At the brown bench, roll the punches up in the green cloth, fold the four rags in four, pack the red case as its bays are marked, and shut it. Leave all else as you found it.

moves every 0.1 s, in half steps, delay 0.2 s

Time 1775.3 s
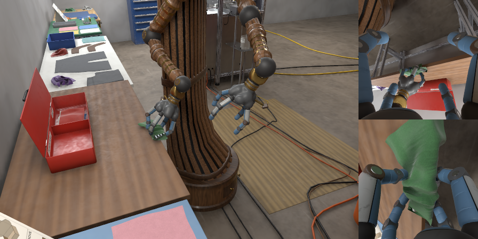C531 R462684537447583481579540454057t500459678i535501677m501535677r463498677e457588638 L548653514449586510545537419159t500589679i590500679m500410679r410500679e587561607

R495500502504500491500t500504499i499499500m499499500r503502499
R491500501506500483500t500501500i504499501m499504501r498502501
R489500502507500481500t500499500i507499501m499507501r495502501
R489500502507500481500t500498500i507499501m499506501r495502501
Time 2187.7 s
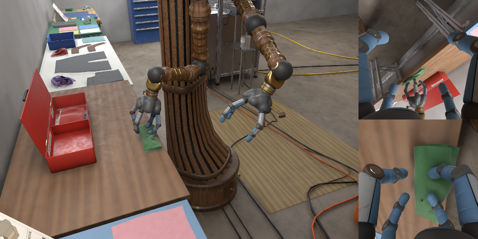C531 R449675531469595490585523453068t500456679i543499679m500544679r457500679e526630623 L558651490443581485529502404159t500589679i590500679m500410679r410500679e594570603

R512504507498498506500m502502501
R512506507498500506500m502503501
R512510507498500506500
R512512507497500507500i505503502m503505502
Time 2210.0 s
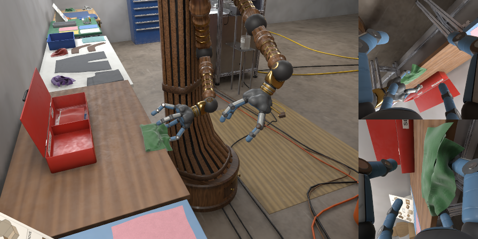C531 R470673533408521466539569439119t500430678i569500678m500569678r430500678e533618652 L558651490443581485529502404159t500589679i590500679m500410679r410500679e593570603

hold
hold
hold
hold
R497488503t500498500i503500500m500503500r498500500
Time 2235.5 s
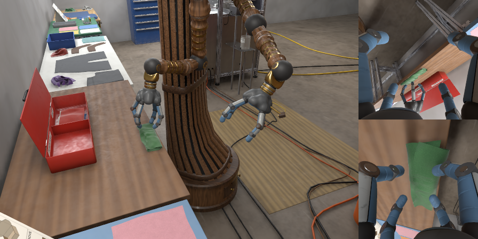C531 R452671536482595476589505455084t500448679i552500678m500552679r448500678e523627636 L558651490443581485529502404159t500589679i590500679m500410679r410500679e594570603

R504498500504500501500t500493500i507500500m500507500r493500500
R506500500504500501500t500498500i502500500m500502500r498500500
R506500500504500500500t500494500i507500500m500507500r493500500
R506498500504500500500t500499500i502500500m500502500r498500500
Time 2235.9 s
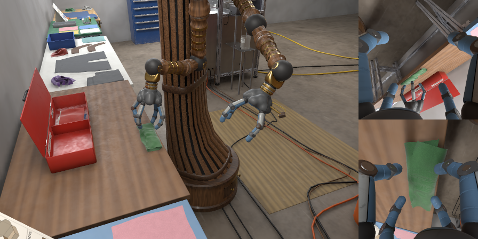C531 R453671536482596480589508456098t500441679i558500679m500558679r442500679e523627635 L558651490443581485529502404159t500589679i590500679m500410679r410500679e594570603

R504500500504500500500t500494500i507500500m500507500r493500500
R504500501504500500500t500498500i502500500m500502500r498500500
R506498502504500501500t500493500i507500500m500507500r493500500
R506498500504500501500t500498500i502500500m500502500r498500500
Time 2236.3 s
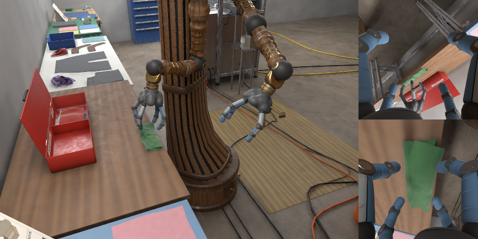C531 R454671536482597483589509456105t500438679i562500679m500562679r438500679e522627633 L558651490443581485529502404159t500589679i590500679m500410679r410500679e594570603

R506500500506500500500t500494500i507500500m500507500r493500500
R504500500t500499500i502500500m500502500r498500500
R504500500504500501500t500494500i507500500m500507500r493500500
R506500502504500501500t500498500i502500500m500502500r498500500
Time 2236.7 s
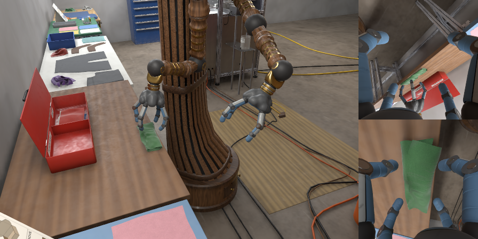C531 R456671535481597487589511457118t500431679i569500679m500569679r431500679e521628632 L558651490443581485529502404159t500589679i590500679m500410679r410500679e594570603

R506498502504500500500t500493500i507500500m500506500r493500500
R506498502504500500500t500498500i502500500m500501500r498500500
R506500500506500500500t500494500i506500500m500507500r494500500
R506500500t500491500i509500500m500510500r491500500
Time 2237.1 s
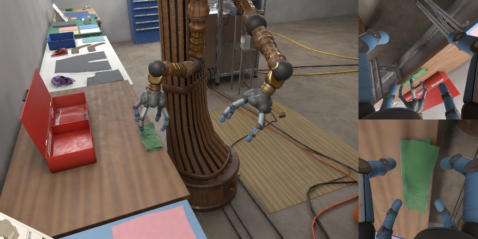C531 R457671535481598490589513457128t500426679i574500679m500573679r426500679e520628631 L558651490443581485529502404159t500589679i590500679m500410679r410500679e594570603

R502498501502500501500
R499498502
hold
hold
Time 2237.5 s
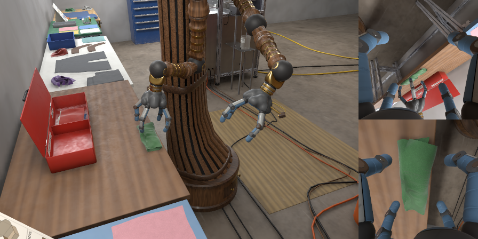C531 R458672535480598492589515457146t500417679i582500679m500582679r418500679e520629630 L558651490443581485529502404159t500589679i590500679m500410679r410500679e594570603

R494498500t500503500i499500500m500499500r501500500
R488498498499500502500t500506500i497500500m500498500r503500500e504506484
R486498497t500505500i495500500m500495500r505500500
R485498499499500502500t500504500i495500500r505500500
R485496499499500504500t500501500i495500500m500495500r505500500
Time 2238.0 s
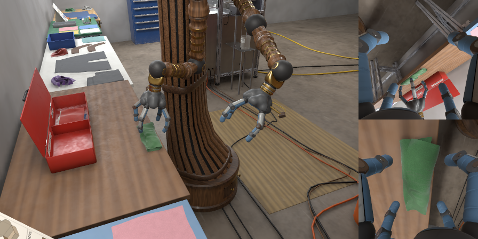C531 R457671534479598492589515457142t500421679i581500679m500582679r419500679e520629628 L558651490443581485529502404159t500589679i590500679m500410679r410500679e594570603

R486496497t500501500i495500500m500495500r505500500
R488496498499502502500t500501500i495500500m500495500r505500500
R488496498499502502500t500505500i495500500m500495500r505500500
R486496497t500503500i495500500m500495500r505500500
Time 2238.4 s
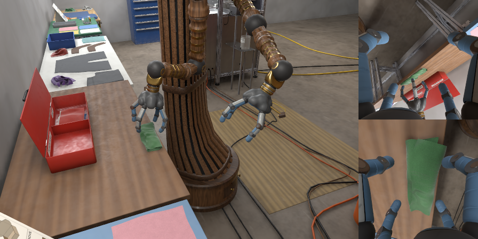C531 R454671533478597492589517457134t500423679i575500679m500576679r425500679e520630626 L558651490443581485529502404159t500589679i590500679m500410679r410500679e594571603

R486498497499500504500t500505500i495500500m500495500r505500500
R486498497t500504500i495500500m500495500r505500500
R487498500t500505500i495500500m500495500r505500500
R485496499499500502500t500505500i495500500m500495500r505500500
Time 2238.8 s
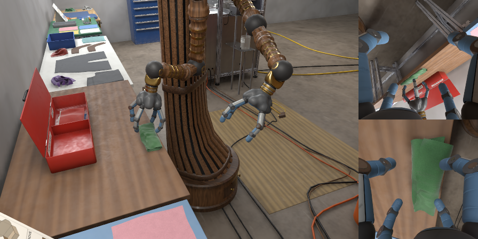C531 R451671532476597492588518456123t500428679i570500679m500570679r430500679e519630624 L558651490443581485529502404159t500589679i590500679m500410679r410500679e594571603

R486496497499502504500t500505500i495500500m500495500r505500500
R487496495t500505500i495500500m500495500r505500500
R486498497499500502500t500505500i495500500m500495500r505500500
R485498499499500504500t500505500i495500500m500495500r505500500
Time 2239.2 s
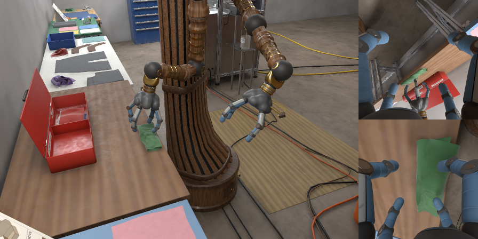C531 R448670531474596491587519456111t500434679i564500679m500565679r436500679e519631623 L558651490443581485529502404159t500589679i590500679m500410679r410500679e594571603

R485496499t500505500i495500500m500495500r505500500
R486496497t500505500i495500500m500495500r505500500
R486496497499500502500t500505500i495500500m500495500r505500500
R486498497499502504500t500505500i495500500m500495500r505500500
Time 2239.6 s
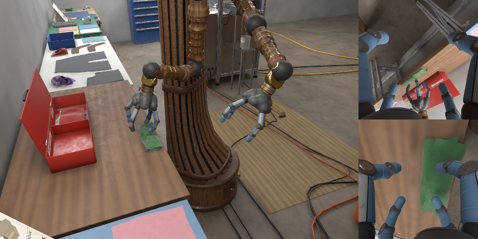C531 R445670530473596491587521455099t500440679i558500679m500559679r442500679e518631621 L558651490443581485529502404159t500589679i590500679m500410679r410500679e594571603

R488498498t500505500m500495500
R494506500t500503499i495500499m500495499r505500499
R497514503t500502500i499500500m500498500r501500500
R499516504
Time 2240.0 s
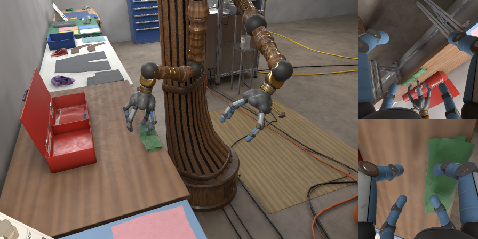C531 R442670529471595491586522455087t500447679i553500679m500553679r447500679e518632619 L558651490443581485529502404159t500589679i590500679m500410679r410500679e594571603

R499514502
R499516502
R499516502
R503508503
